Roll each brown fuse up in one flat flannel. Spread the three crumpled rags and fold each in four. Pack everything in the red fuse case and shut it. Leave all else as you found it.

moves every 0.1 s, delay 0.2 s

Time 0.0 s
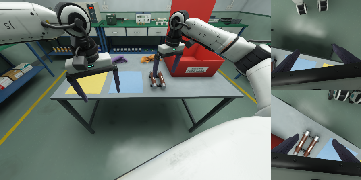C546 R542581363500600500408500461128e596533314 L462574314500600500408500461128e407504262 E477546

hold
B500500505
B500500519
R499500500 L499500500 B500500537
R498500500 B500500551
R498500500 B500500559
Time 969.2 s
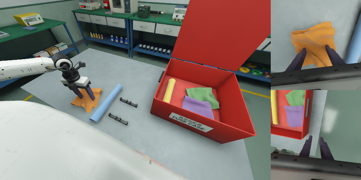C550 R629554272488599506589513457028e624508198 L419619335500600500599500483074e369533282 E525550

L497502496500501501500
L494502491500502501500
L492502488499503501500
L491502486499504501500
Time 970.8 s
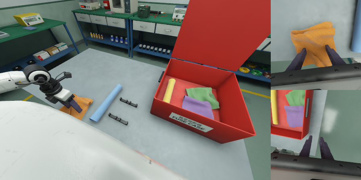C550 R629554272488599506589513457028e624508198 L406619314501600500593500463074e363534254 E525550

L493502489500503501500e500501486
L494502491500502501500e500498489
Le500498496
L498502498499501501500
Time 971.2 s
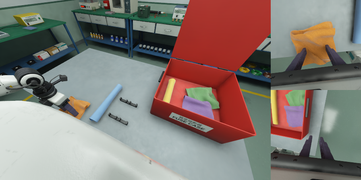C550 R629554272488599505589513457028e624508198 L403619309501600501591500459074e363533248 E525550

hold
hold
hold
hold
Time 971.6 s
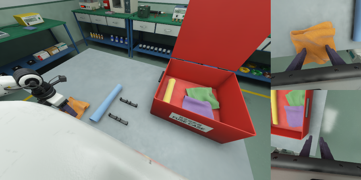C550 R629554272488599506589513457028e624508198 L403619309501600500591499459074e363533248 E525550

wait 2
L499496499501500500500
L498490499502500500500
L499486499504500499500
L500485500504501498497e502504483
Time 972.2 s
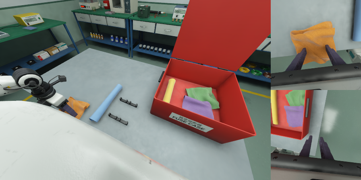C550 R629554272488599505589513457028e624508198 L403618309501600501591499459074e363533245 E525550

L500488500504500498500
L500492500504499498500
L500494500505497498500
L499495500505494497500
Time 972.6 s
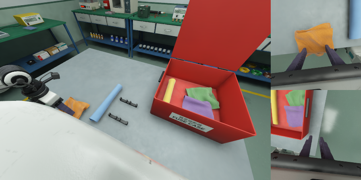C550 R629554272488599505589513457028e624508198 L402612309504600507591500459071e364534238 E525550

L498496498505492496500
L498496498506491495497
L498496498506489495500
L498496497506488494500e511508473
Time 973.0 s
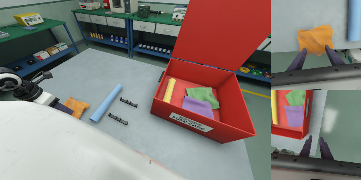C550 R629554272488599505589513457028e624508198 L402610308508599515595498468067e367535228 E525550

L498496497506487493500e513510472
L497497496505486493496e512498475
Re500499499 L498498496504488494500e506462485
L498499497504490494500e504430499
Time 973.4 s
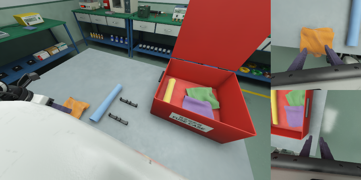C550 R629554272488599506589513457028e624508198 L401608307513596526599491486063e371537216 E525550

L499499498503491494500e506419512
L499498498503491494500e511419524
L501498497504491493500e516426533
L499498497504490493500e518440535
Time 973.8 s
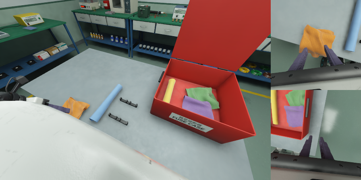C550 R629554272488599505589513457028e624508198 L400607306517593533598482501064e374504221 E525550

L496499499503493497500e514461531
L496500500e508479522
Le505488516
Le504491513
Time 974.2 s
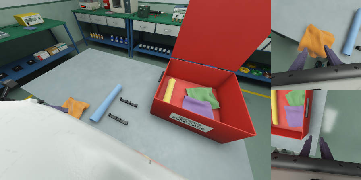C550 R629554272488599505589513457028e624508198 L399607305519590539596475511064e380486234 E525550

Le503493511
Le502494510
Le502495508
Le502497507
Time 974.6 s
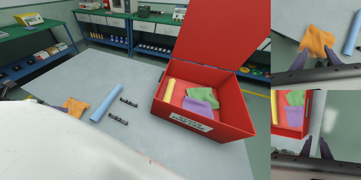C550 R629554272488599506589513457028e624508198 L399607305519590539596475511064e382482239 E525550

L500500500500499499497e502498503
L499500499502495496500e499505490
L498499497504491493500e497509480
L499499496503491492500e498506485
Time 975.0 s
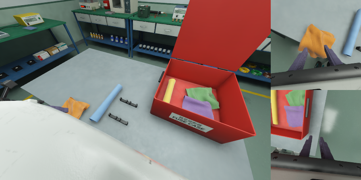C550 R629554272488599505589513457028e624508198 L399607305519590540596474512063e382482239 E525550

L500500497502493494500e500501497
L499500499502495496500e501498502
L498500498502495496500e500499501
L498500497503494495500e500500499
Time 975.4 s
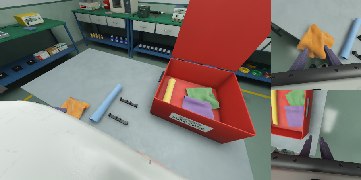C550 R629554272488599505589513457028e624508198 L398607303523586546590464522061e382483236 E525550

L498500496504492493500e499503497
L497500495505490490497e497507492
L497501493505489488500e495510489
L497502492505489487500e494510493
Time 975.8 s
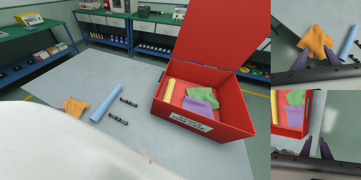C550 R629554272488599505589513457028e624508198 L398607302526581553584454530061e381484234 E525550

L497502491505489487500e493510499
L497503491504489487500e492510504
L497503491504490486500e491511509
L497504491504491486500e489513512
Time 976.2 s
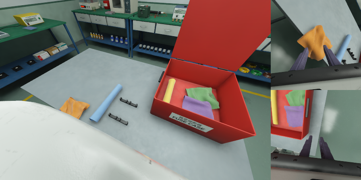C550 R629554272488599506589513457028e624508198 L396608298531570564567436538058e378489233 E525550

L497504491504492487500e488515514
L497504492504493488500e487516515
L497505493503494488500e488516515
L498504494503495489500e488517526
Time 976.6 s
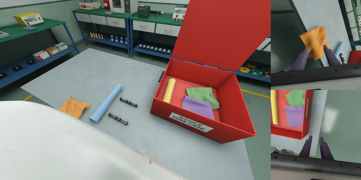C550 R629554272488599505589513457028e624508198 L395609294535559573546422541058e373495239 E525550

L500500499502498491500e489517560
L500501501501499494500e493526586
L498509496501496495500e497545581
L496515492502495495500e498554553
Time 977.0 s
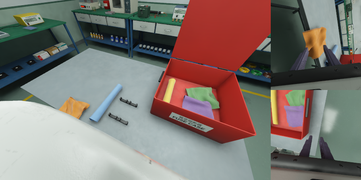C550 R629554272488599506589513457028e624508198 L394610292540551577531414541058e369504263 E525550

L497516493503496495500e499550530
L499516496502497495500e500541517
L499514497501498496500e501533510
L499508498501499498500
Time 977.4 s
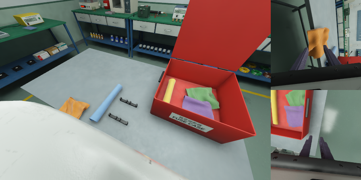C550 R630554272488599505589513457028e624508198 L393616290539546580522411540058e369525279 E525550

hold
hold
hold
L502506502500500500514
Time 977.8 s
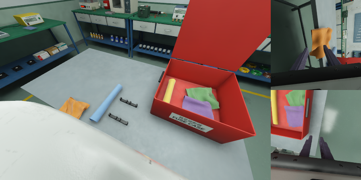C550 R629554272488599506589513457028e624508198 L392619289539544581519410539058e369530280 E525550

L503511505500500500522
L505511509
L506508513
Re500500501 L509505518e501494502
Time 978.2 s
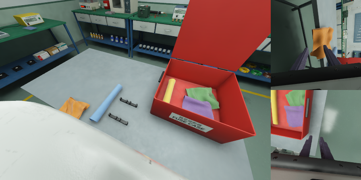C550 R629554272488599505589513457028e624508198 L393622290539544581519410539076e369533281 E525550

L511503523
L510503522
L510503520
L506505512
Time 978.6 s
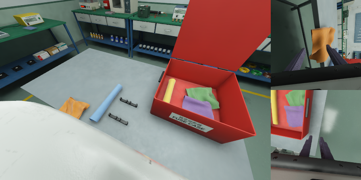C550 R629554272488599505589513457028e624508198 L397624299539544581519410539080e369529281 E525550

L502507505
L500508501
L500508500
hold
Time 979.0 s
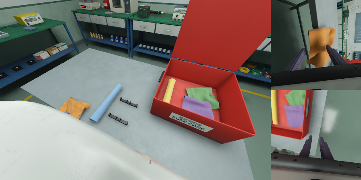C550 R629554272488599505589513457028e624508198 L400627304539544581519410539080e369530282 E525550

hold
L500500499
hold
hold
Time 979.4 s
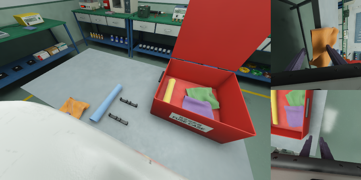C550 R629554272488599505589513457028e624508198 L400628304539544581519410539080e369531282 E525550

hold
hold
hold
L500500499
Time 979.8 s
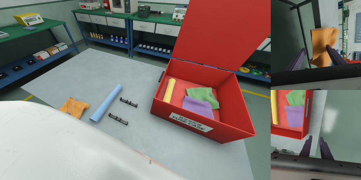C550 R629554272488599505589513457028e624508198 L400628303539544581519410539080e369531282 E525550

hold
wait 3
L499496499502500499500
L499492499504500498500
L499494498506500497500
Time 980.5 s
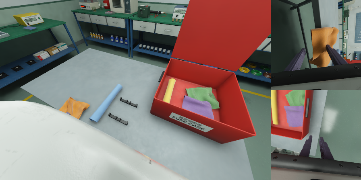C550 R629554272488599505589513457028e624508198 L400628303539543581519410539080e369532282 E525550

L499497498508500496500
L499499497511500495500
L498500497513499494500
L498500496515499493500e505541492
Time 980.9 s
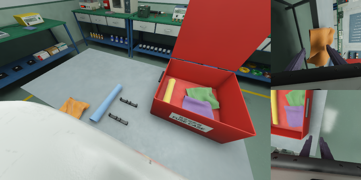C550 R629554272488599505589513457028e624508198 L399626302541533585514405529080e370541282 E525550

L499499496516500492497e505538488
L499499495514500493500e502529481
L499500497512499494500e498519474
L498500497511499495496e496515468
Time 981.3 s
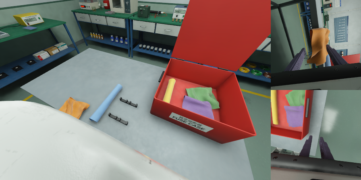C550 R629554272488599505589513457028e624508198 L399625300544508589503400507080e372557277 E525550

L499499498513500494500e498517464
L499499498515500493500e502521460
L498499498515499493500e506524458
L498498498515499493496e511526459
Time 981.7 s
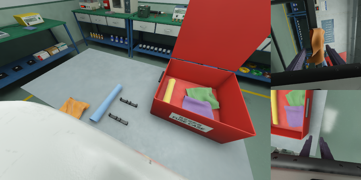C550 R629554272488599505589513457028e624508198 L398626299544486589493401488076e371565261 E525550

L499498499515500493500e517528460
L499499499513500494500e521527464
L498499499510499496500e522524470
L498500499507499497500e519518480
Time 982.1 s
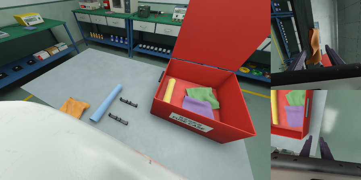C550 R629554272488599505589513457028e624508198 L397625298541461583483408465072e379577244 E525550

hold
L500500501500499500497
L500500501500500500497
L500500500
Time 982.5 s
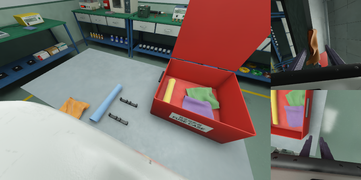C550 R629554272488599505589513457028e624508198 L397625298538453579480412458072e383582238 E525550

hold
hold
hold
L502498504
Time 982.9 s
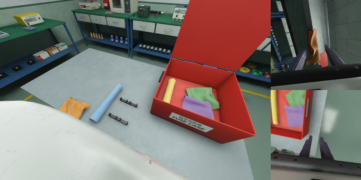C550 R629554272488599505589513457028e624508198 L397625298539453579479412458069e383583239 E525550

L504495508e496495497
L503493506e495492494
L501491502e494491494
L499490499e493489494
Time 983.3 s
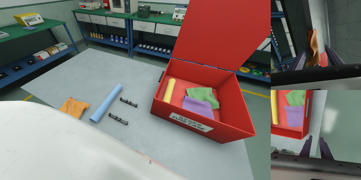C550 R629554272488599505589513457028e624508198 L398623300538453579479412458069e382581237 E525550

L498490498e494489493
L498490497e495490493
L499490497e495490493
L499490496
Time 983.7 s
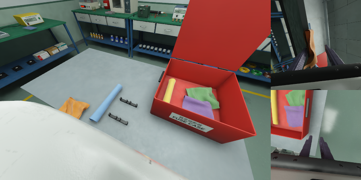C550 R629554272488599505589513457028e624508198 L398618299539453579480412458069e379576235 E525550

L498491496
L498495498
hold
hold
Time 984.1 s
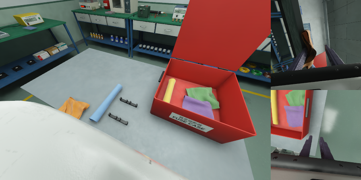C550 R629554272488599505589513457028e624508198 L397615298539453579480412458069e377572233 E525550

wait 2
L500501500500500500491
L501502501500500500481
L501503501
L501504502500500500471
L501505503
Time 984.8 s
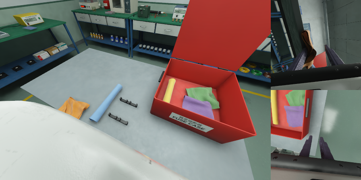C550 R629554272488599505589513457028e624508198 L397615298539453579479412458069e378573233 E525550

L501505503500500500490
L501505502
L501505502500500500492
L501504502
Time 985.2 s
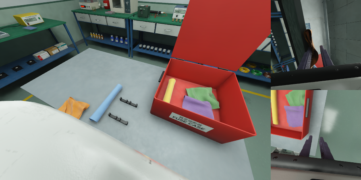C550 R629554272488599505589513457028e624508198 L398617299539453579479412457031e379576234 E525550

L501504502499500500492
L501504502
L501504502500499500494
L501504502
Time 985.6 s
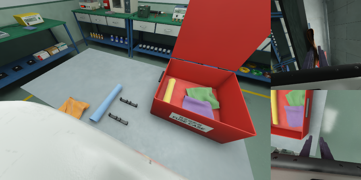C550 R629554272488599505589513457028e624508198 L398619300539453580479412458015e380577234 E525550

L501504501500500500495
L501503501500500500495
L501502501500500500500
L500502501
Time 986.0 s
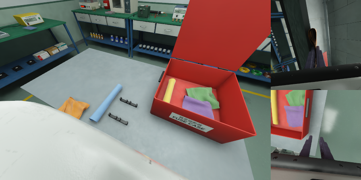C550 R629554272488599505589513457028e624508198 L398621301538453580480412458005e382579235 E525550

hold
L500500500
hold
hold
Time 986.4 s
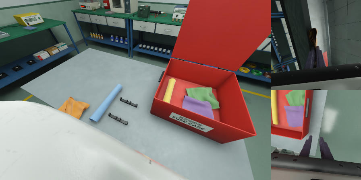C550 R629554272488599505589513457028e624508198 L399622301538453580480412458005e382580235 E525550

hold
Le504502493
Le509504485
Le512505482
Le513506482
Le514507483
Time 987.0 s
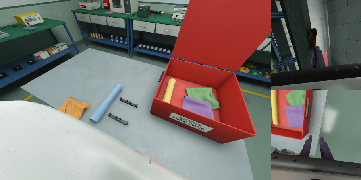C550 R629554272488599506589513457028e624508198 L399622301538453579479412457005e385582230 E525550

Le515508484
Le517509486
Le518510487
Le519510489
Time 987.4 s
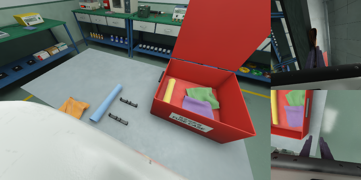C550 R629554272488599505589513457028e624508198 L398622301538453580480412458005e392585223 E525550

Le519510491
Le520511493
Le521511495
Le521511497
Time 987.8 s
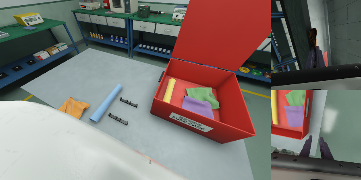C550 R629554272488599505589513457028e624508198 L398622301538453580480412458005e400590219 E525550

Le521512499
Le521512501
Le520511503
L501500500e520511505
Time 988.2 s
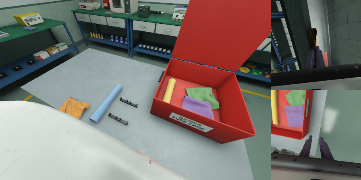C550 R629554272488599505589513457028e624508198 L398622301538453580480412458005e410595218 E525550

Le520511507
L500499500e519510508
L500494500498500501500e514504498
L500488500496500502500e509496485
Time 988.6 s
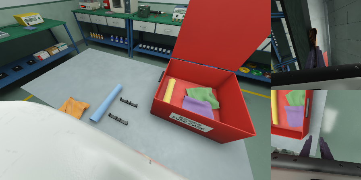C550 R629554272488599506589513457028e624508198 L398622301538453580480412458005e418599221 E525550

L500484500495500502500
L500482500495500502500
L500481500495500503500
L500480501494500503500
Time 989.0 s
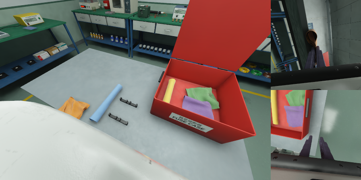C550 R629554272488599505589513457028e624508198 L399616301539459582482409463005e422596213 E525550

L501479502494500503500
L502478504494500503500
L503478506493500503500
L503479507493500503500e506490485
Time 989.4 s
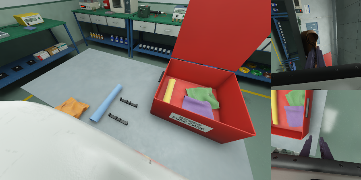C550 R629554272488599505589513457028e624508198 L399607302541469586487405472005e423590203 E525550

L504480508493500503500e506491488
L504480509493500504500
L505481511493500504500
L507483514494500503500
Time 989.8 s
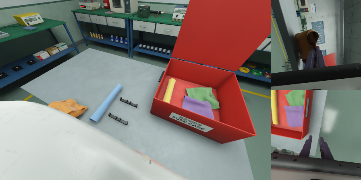C550 R629554272488599505589513457028e624508198 L401598305543481588492402483005e424585197 E525550

L509483518494500502500
L510483521494499503500
L510483523494499503500
L511485523494500503500e487497502
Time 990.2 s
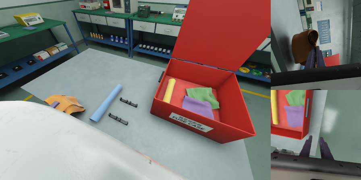C550 R629554272488599505589513457028e624508198 L404590312543492590496400493005e421581194 E525550

L511487523494500503500e490504507
L511488523493500503500e491507510
L510491521492500503500e487504510
L509494520492500504500e482500509
